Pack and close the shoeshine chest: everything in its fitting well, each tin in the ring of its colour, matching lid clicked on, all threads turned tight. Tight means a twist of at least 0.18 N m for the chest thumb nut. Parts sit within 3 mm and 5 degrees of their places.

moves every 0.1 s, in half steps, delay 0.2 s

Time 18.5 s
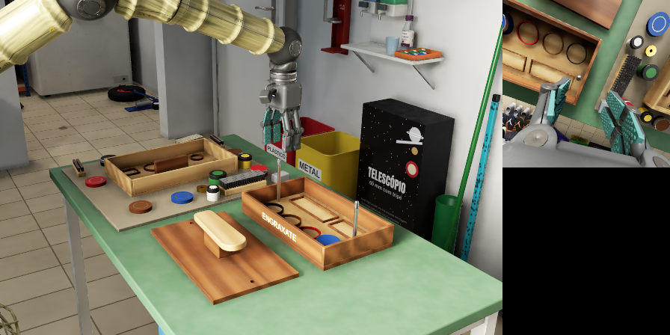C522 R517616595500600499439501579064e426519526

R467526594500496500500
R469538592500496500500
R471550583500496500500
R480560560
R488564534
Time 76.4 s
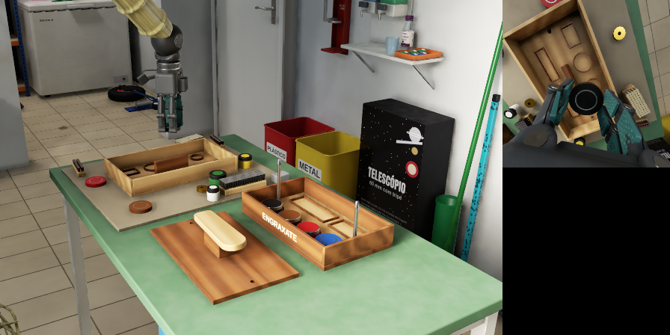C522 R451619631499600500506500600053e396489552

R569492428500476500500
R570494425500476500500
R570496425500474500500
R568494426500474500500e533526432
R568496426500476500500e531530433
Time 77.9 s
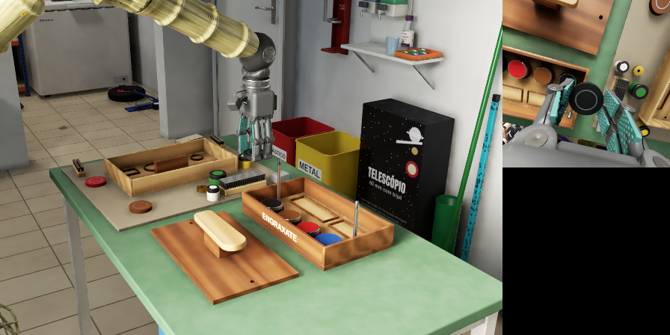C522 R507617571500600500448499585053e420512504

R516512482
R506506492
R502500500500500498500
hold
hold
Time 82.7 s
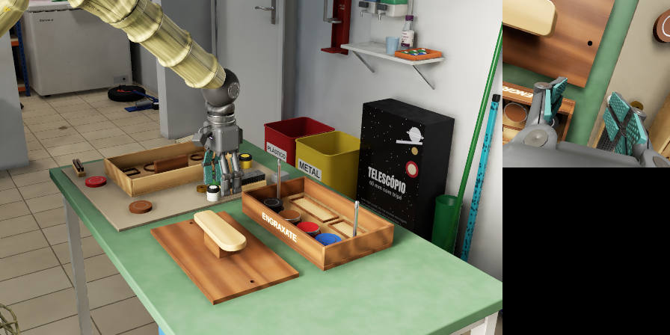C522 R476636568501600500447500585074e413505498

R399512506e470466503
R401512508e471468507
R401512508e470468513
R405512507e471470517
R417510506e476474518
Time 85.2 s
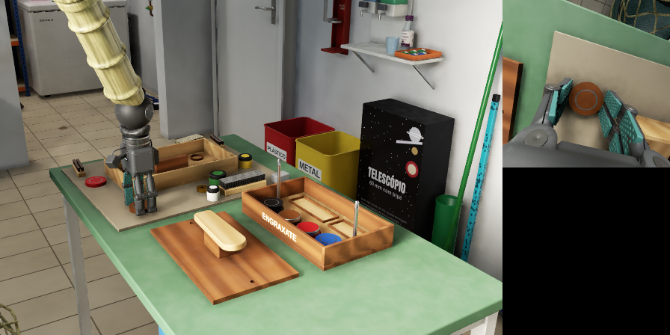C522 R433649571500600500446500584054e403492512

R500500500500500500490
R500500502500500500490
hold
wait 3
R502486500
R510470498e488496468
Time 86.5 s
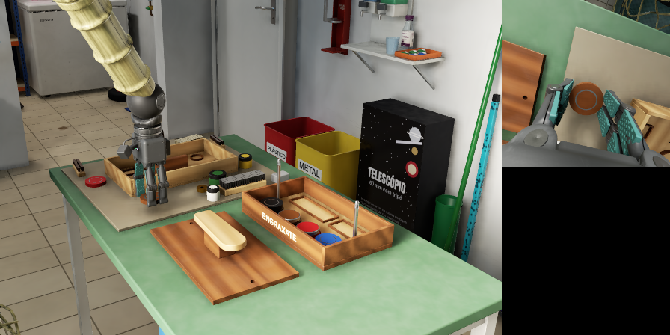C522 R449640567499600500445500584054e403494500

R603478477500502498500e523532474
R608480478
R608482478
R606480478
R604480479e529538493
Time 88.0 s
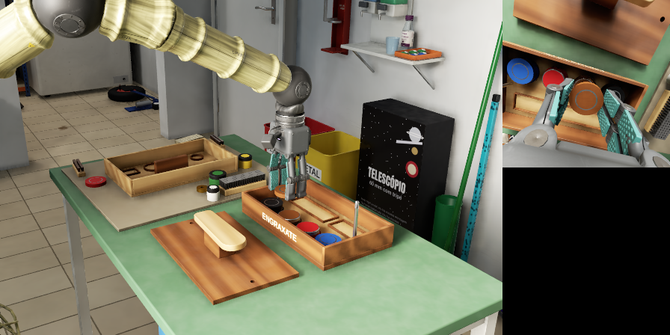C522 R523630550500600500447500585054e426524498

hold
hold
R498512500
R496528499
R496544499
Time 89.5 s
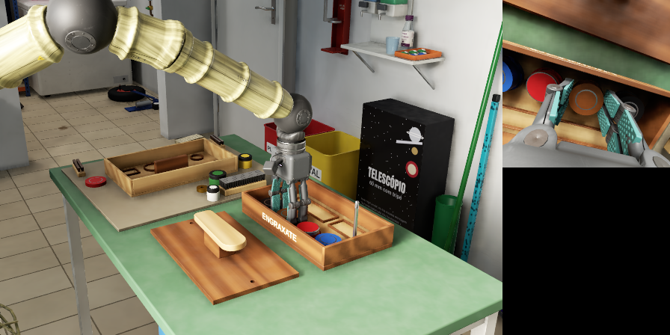C522 R523645550500600500447500585054e430531499

hold
hold
R500510498
R500502498500498500510
R500500500498500500506
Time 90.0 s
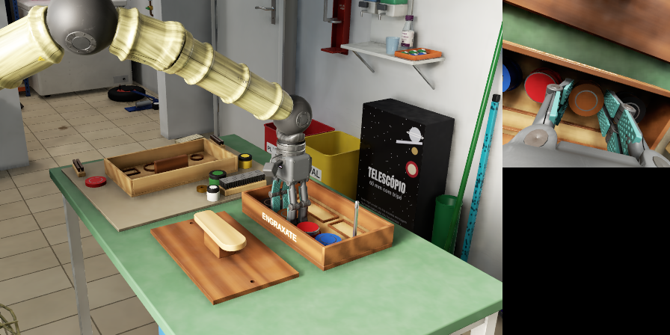C522 R523646550500600500447500585054e430531499

hold
R499496502500500500500
hold
hold
R500500500
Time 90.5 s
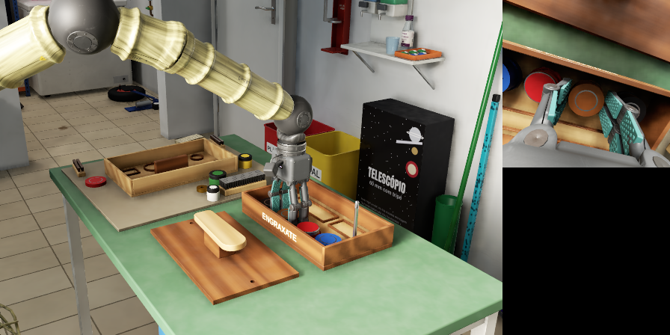C522 R523646550500600500447500585060e430531499

hold
hold
R498480500
R496462501
R485448508
R469444516e476462487
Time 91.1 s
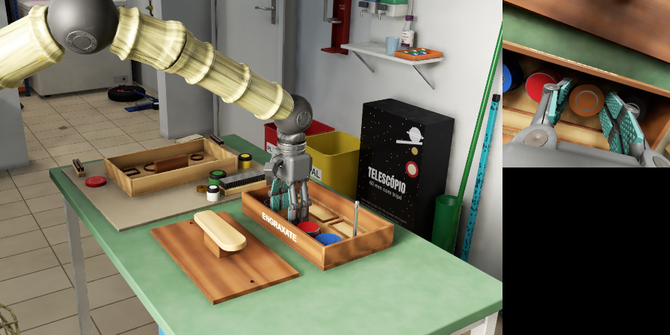C522 R523643550500600500447500585060e429529499

R441450529e470452485
R416464537500500500514
R406474543
R402482546
R402490544e468454504
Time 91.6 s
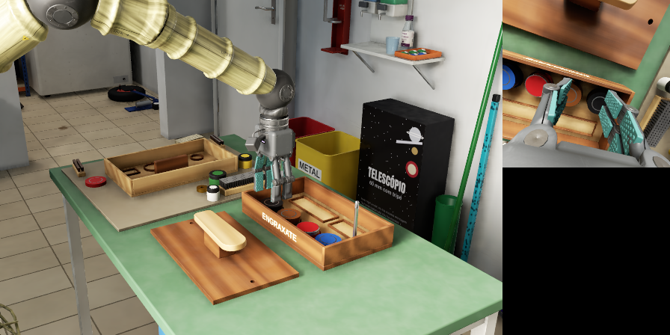C522 R508631557501600500447500585072e420515496

R404492544499498502500e468458506
R402492546e470460511
R400494547
R400496547
R402496546
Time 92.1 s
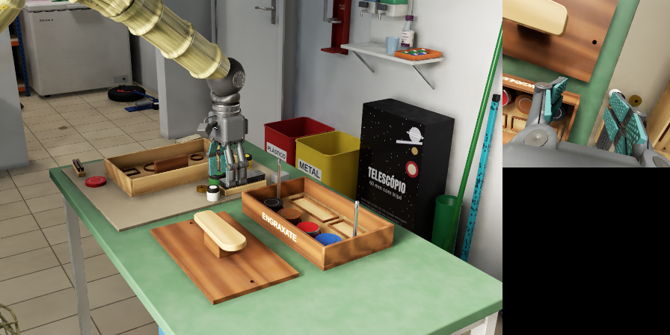C522 R481629569501600500446501584074e411502499

R404498546e471464524
R402498546e471468525
R400498547e471466532
R402500546e472468536
R402500546e471468540
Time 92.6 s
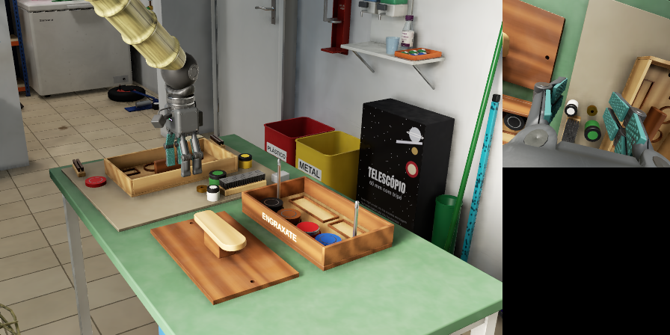C522 R454628582500600500446500584074e402491508

R402502546e472470544
R402502546500498500500e471472548
R400504547
R403506548
R405510548
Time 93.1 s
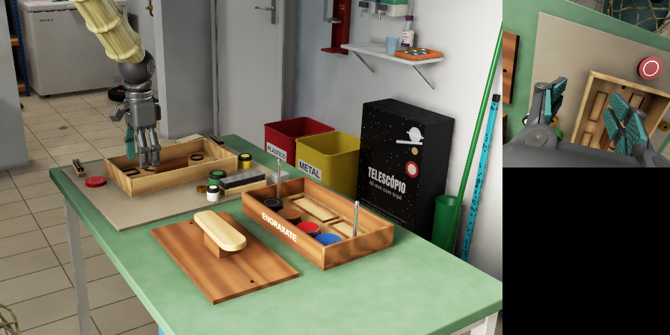C522 R427628595501600499446501584074e392482522

R406516545e474484562
R408524543e475490568
R426534536e484498570
R447542527
R471540515
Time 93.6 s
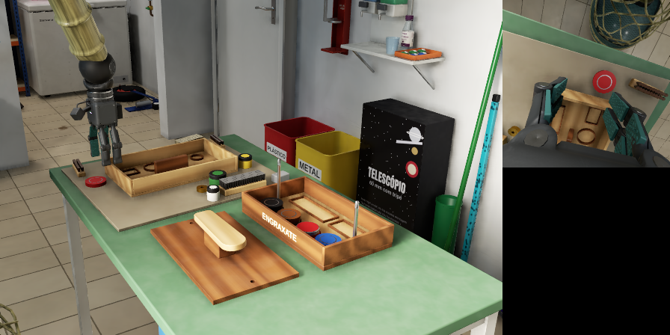C522 R402633607501600499446501584074e384478541

R489532507
R498516500
hold
R500500500
hold
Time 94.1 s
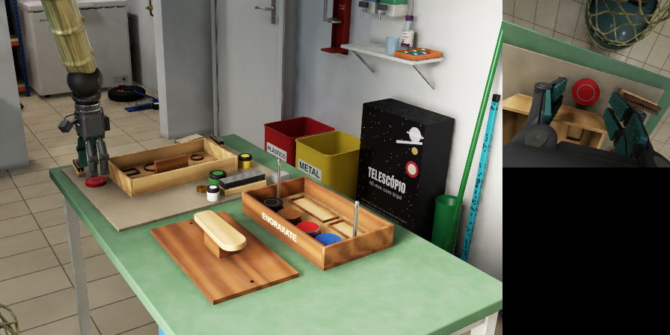C522 R396641610500600500446500584074e384480550

R500502502500500500494
R500510502
R500522500
R502530500
R502532501
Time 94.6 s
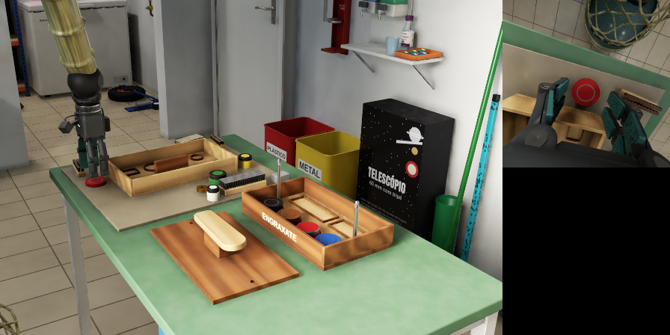C522 R396643610500600500446500584068e385481552

R500526502
R500516500
hold
R498502500
R498500500500500500460
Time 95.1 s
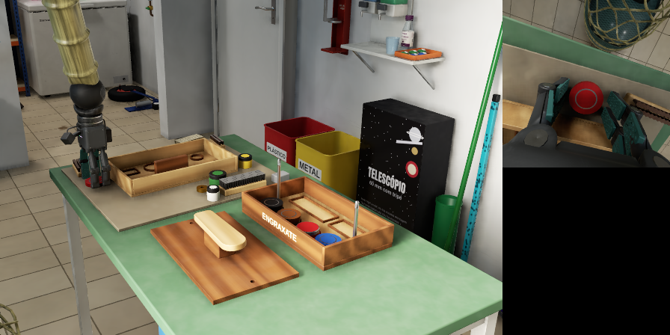C522 R396649610500600500446500584068e386483558

R500500500500500500460
R500500500500500500460
R500502500500500500460
R500500500500500500490
R500500500500500500490
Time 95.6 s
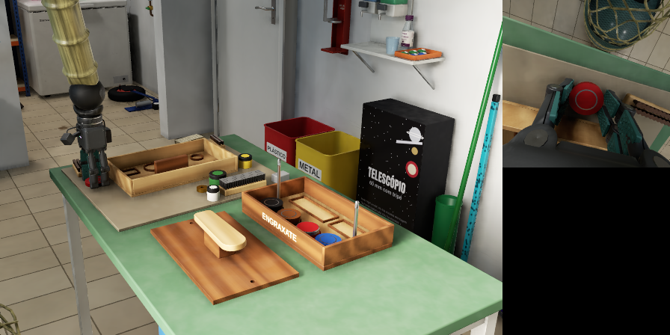C522 R396649610500600500446500584054e386483558

R500500500500500500490
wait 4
R500484500
R500464500e493484461
R503440497e491476436
R513428493e493476419
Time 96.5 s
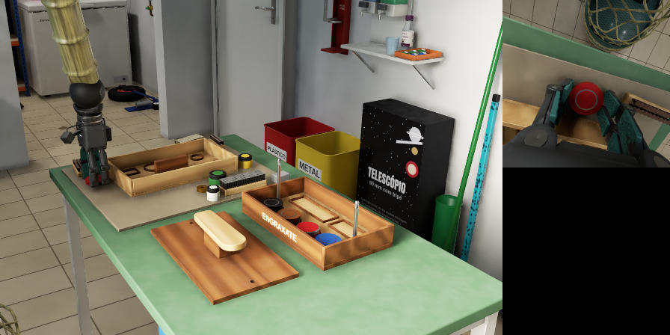C522 R396644610500600500446500584054e385481554

R538434480e504486406
R566450466e518500405
R583468453e528510413
R593480451e531516425
R594488448e531522433
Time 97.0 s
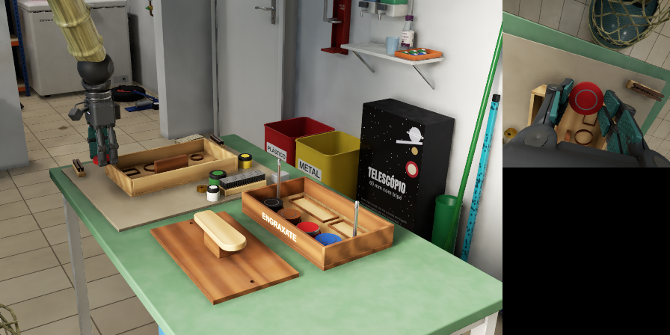C522 R409630603499600500446499584054e388479530

R594494448e529524440
R596496448e530526443
R596498448e529528448
R594500448e528528454
R596500448e528530456
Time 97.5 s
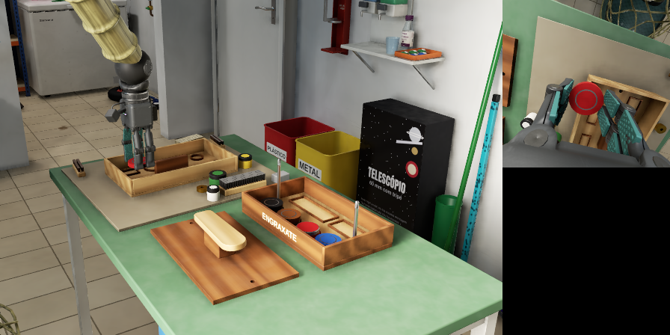C522 R438628587499600500446499584054e397486511

R596500448500502498500e527532458
R597502450e526534463
R597502450e529536466
R595502450e528536471
R596502448
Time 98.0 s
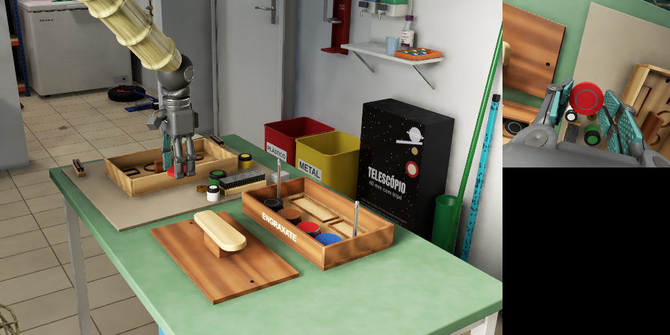C522 R462628574500600500446499584054e405496499

R596504448
R595502450
R595502450500500500500e530542480
R595502452e533546482
R595504450e532546488
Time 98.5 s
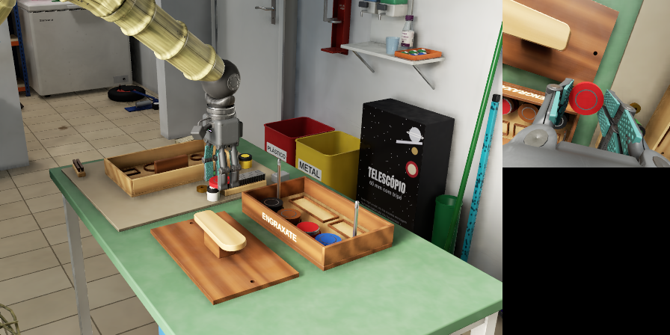C522 R489629559499600500447499584054e413507492

R595504450e530544497
R597502450e531546501
R595502452e534548504
R592504453e532548507
R582504457e531546509
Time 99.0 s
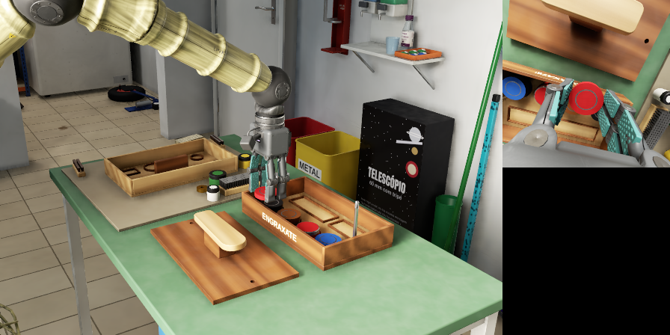C522 R515630544499600500447499585054e422520490

R568502465
R550500478
R532500486
R515498494
hold
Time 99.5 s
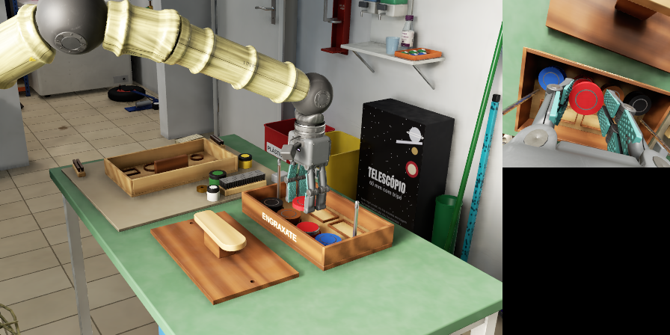C522 R532631535499600500447500585054e428530493

hold
hold
hold
hold
R498514500
R498530500
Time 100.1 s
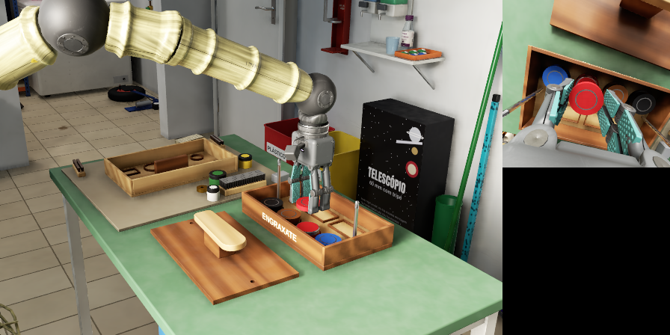C522 R533631535500600500447500585054e428530493

R498544500
R498550500
R498540500
R499528502
R499518502
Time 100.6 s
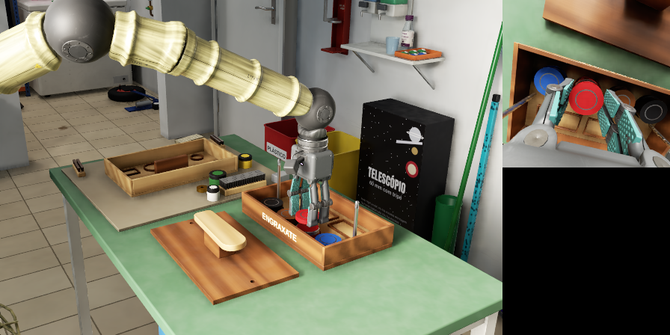C522 R533641535500600500447500585054e431535494

R498514500
R498512500
R498514500e502512493
R498522500
R498528500
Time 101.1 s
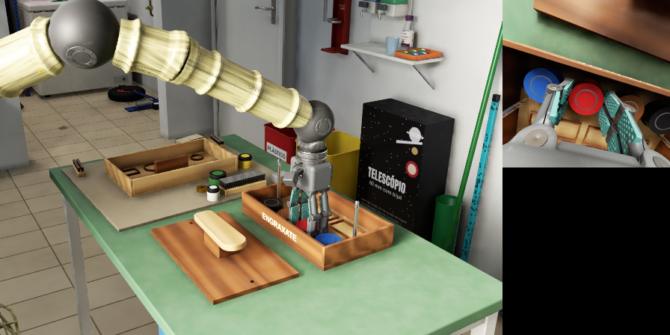C522 R533645535500600500447501585054e432537494

hold
hold
R498512500
R498502500500502502510
R498500500500502502506
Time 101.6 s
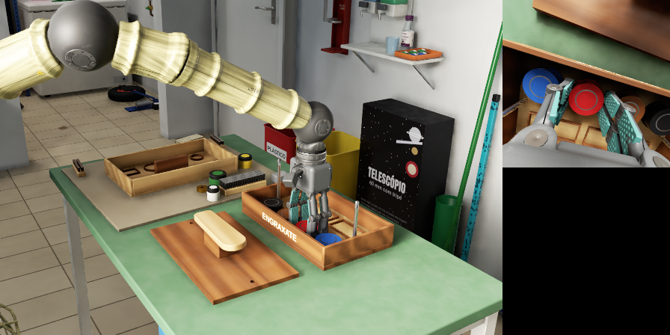C522 R533645535501600500447501584054e432537494

R498498500500500500500
hold
hold
hold
hold
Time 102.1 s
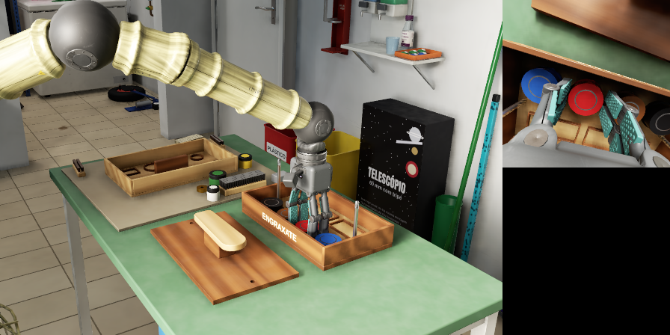C522 R532645535500600500447500585060e432537494

R500482500
R499462502
R497438505
R494422510
R484416527e480460501
R474420547500500500492
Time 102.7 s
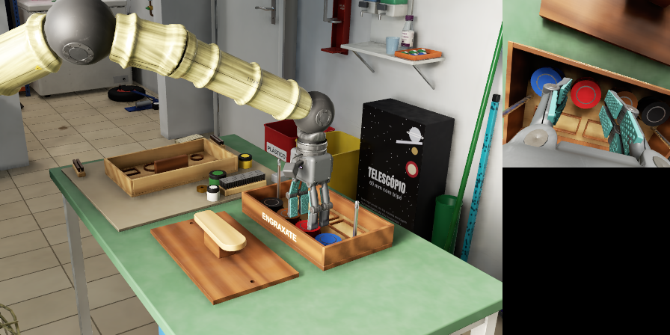C522 R532633536500600500447500585060e429531494

R465434566
R456452581
R451470588e487464532
R450478592e490470535
R450486592e491472539
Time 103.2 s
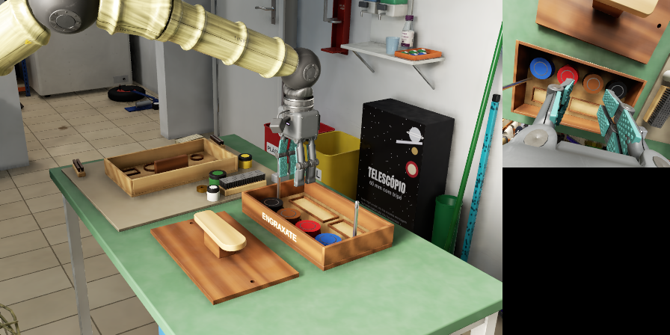C522 R522618554500600500447500585052e423519499

R449488595500498500500e490474544
R448494593e492478545
R448500591
R450506590
R452516592
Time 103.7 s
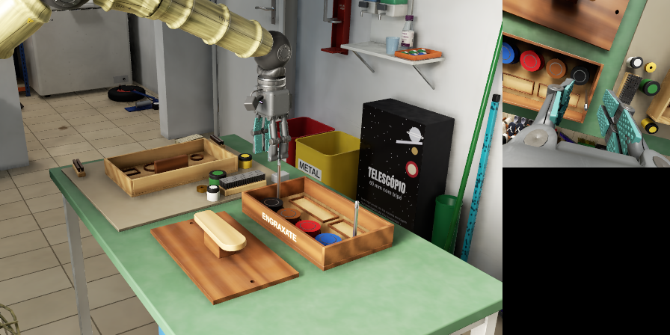C522 R510615577501600500446501584052e421512512

R456534583e506502550
R461550569e510512543
R473562543
R487562522
R496550509
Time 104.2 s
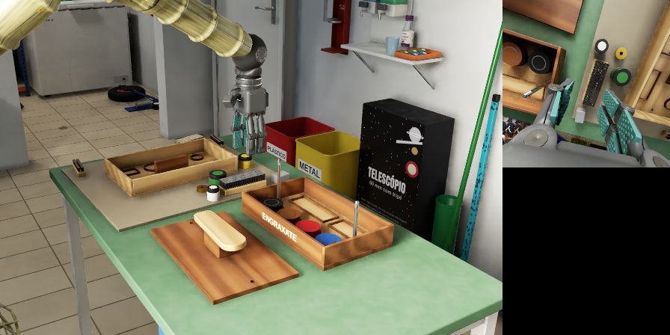C522 R498624599500600500446500584052e422512525

R499532502500498500500
R500514500
hold
hold
R500516502
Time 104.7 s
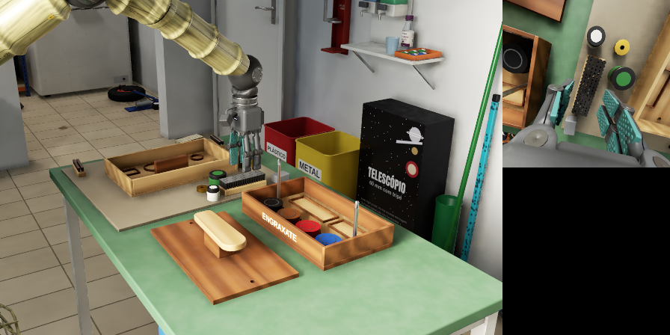C522 R497634601500600500445500584052e424515528

R503536503
R503550503e518528506
R502552501
R500542500
R500524502
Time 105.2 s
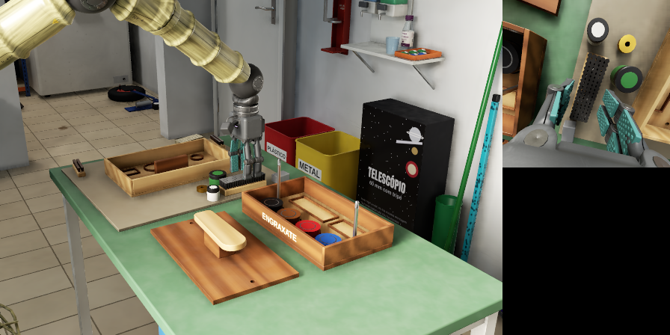C522 R498644601500600500446500584052e427520530

R498510500
hold
hold
R500500500500500500480
hold
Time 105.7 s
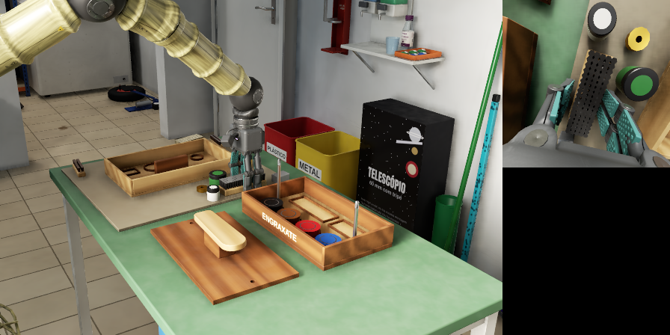C522 R498647601500600500446500584052e428522530

hold
hold
hold
hold
R499482502500500500490
R500460500
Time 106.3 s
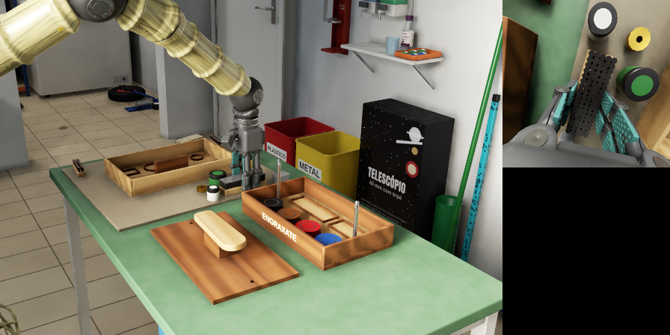C522 R498647601500600500446500584039e428522530

R500432500500490500500
R503412497500478500500
R510400491500462502500e485478456
R517400486500448502500e492490449
R531414476500442502500e498500451
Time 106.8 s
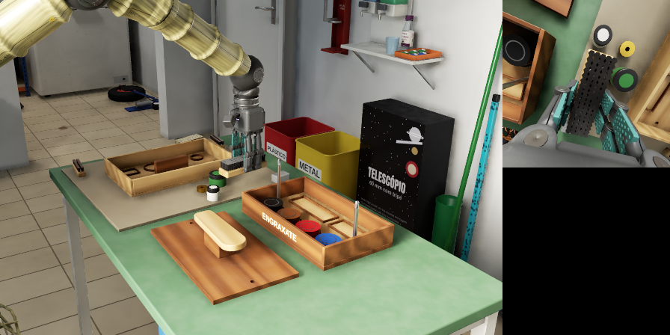C522 R499626600500600500428500570039e424515524

R541434467500442500500e507512459
R554456458500440500500
R564472450500438502500
R572488441500436500500
R570502442500436500500
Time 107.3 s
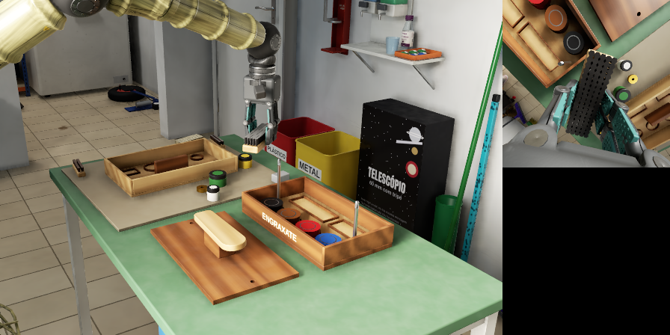C522 R513612588499600500402499519039e426520513

R569510444500436500500
R569518446502438500500e528558481
R567536447502440500500e527562485
R562552450500446498500e525562494
R543564467500462498500
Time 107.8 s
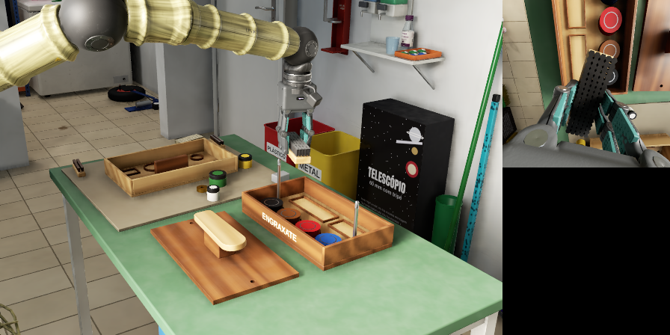C522 R531616574499600501406499466039e434535508

R522566482500476498500
R507552494500488498500
R500534500
R499514502500498500500
R499504502
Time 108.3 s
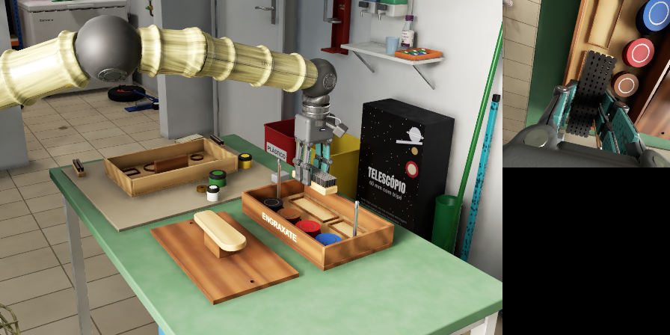C522 R537632568500600500415500447039e438545508

hold
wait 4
R498496500
hold
hold
hold
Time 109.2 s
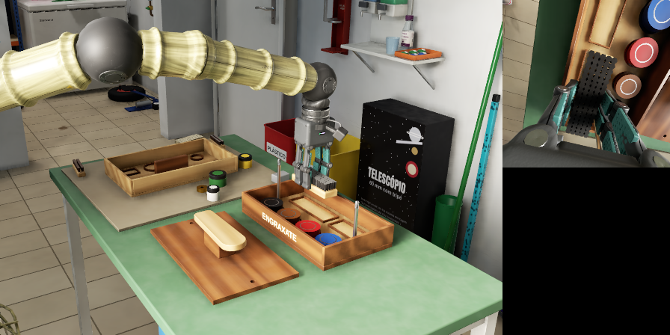C522 R537632568500600500415500447039e438545508

R500514500
R500528500
R500544502
R500550500
R498542500
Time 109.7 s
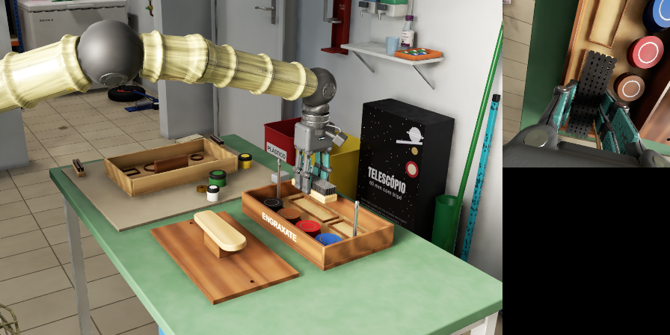C522 R538638568499600500415499447039e439548509

R498532500
R499520502e503514495
R499514502
hold
hold
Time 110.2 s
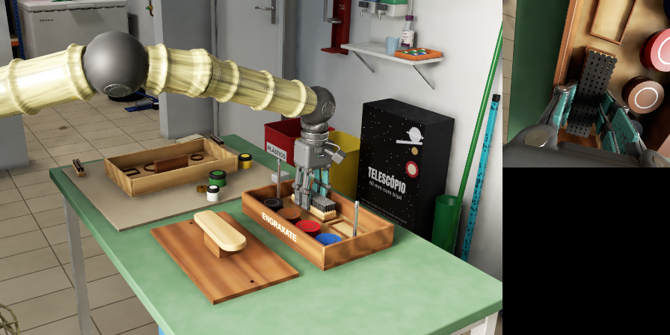C522 R537646569500600500415500447039e440552509

hold
R500502500502500500510
R500502500502500500505
hold
R498500500
hold
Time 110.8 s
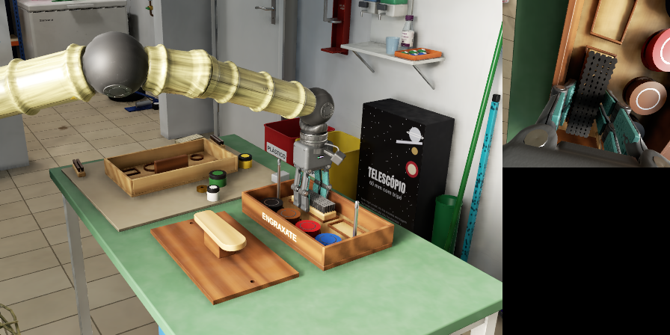C522 R538647568501600500415501447044e440552508

hold
hold
R500484500
R498464500
R498438500
R497418503
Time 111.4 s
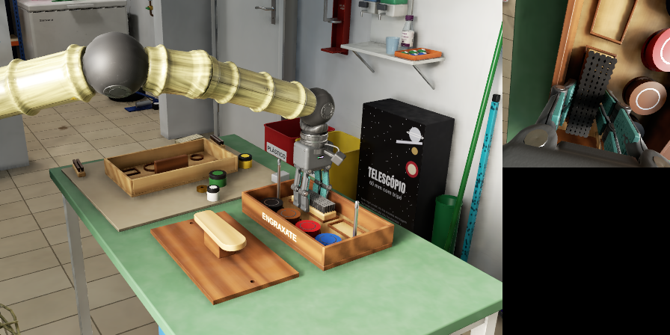C522 R538645568500600500415500447044e439550508

R492404510
R484402520498498500540e484458502
R469416541498498500540
R453436559500498502540
R442460574500496500540
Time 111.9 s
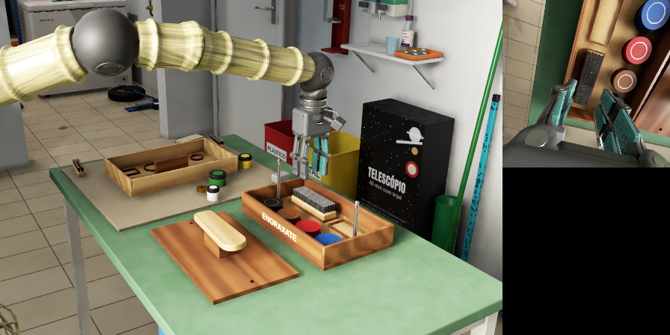C522 R535622571501600500416500446049e435539508

R435480581500496500525
R433496582498496500500e491478523
R434502584500494502500
R435510581500494502500
R433512582500494500500
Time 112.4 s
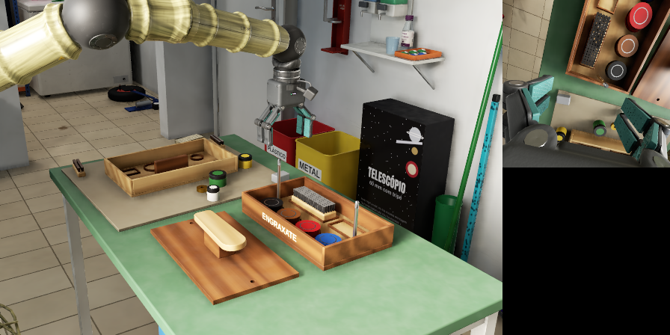C522 R517615595500600500418500443107e432530514

R434514584500494500500e496488536
R435516582e499494537
R435520582500496502500e498494542
R435520582500494502500e497496546
R435520580500494500500e495496548
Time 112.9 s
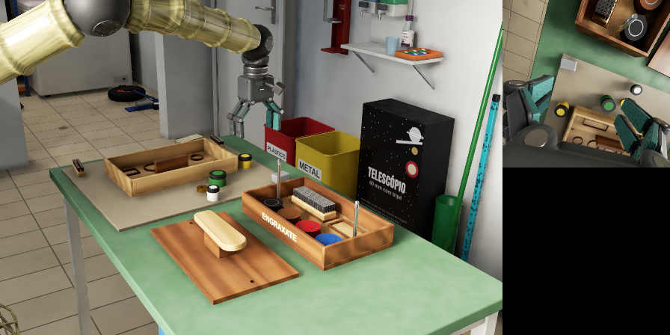C522 R499619617500600500421500439107e431527525

R433522582502494500500
R437522579502494500500
R435524580500494500500
R435524582500494500500e496506559
R437524581
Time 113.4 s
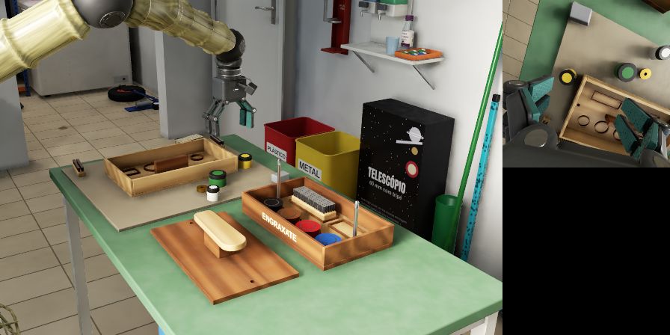C522 R481625640500600500424500435107e429525541

R437524579500496502500
R435524580500496500500
R435524580502496500500e489510564
R438524577e490514560
R446522567e489514556
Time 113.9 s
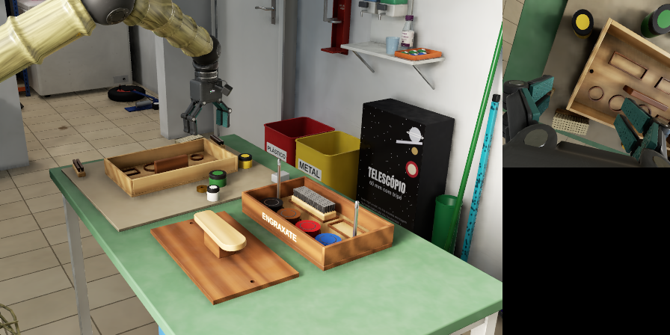C522 R465631660500600499427500432107e426527558

R456516556500498500500
R469510541
R479508526
R490506511
hold
